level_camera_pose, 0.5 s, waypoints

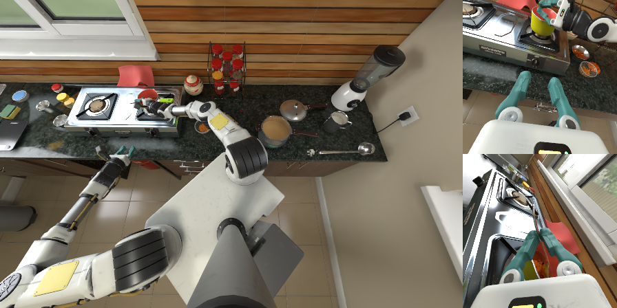R -513 691 572, -91 13 40, 12 -82 55, 1. L -491 678 287, 0 45 89, 100 0 -1, 29. Camera 912, 0 93 36, 100 0 0
R372673393409513540512418555001 L377669322500545589600500499029

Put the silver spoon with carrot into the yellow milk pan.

R371677392410514540509414549000
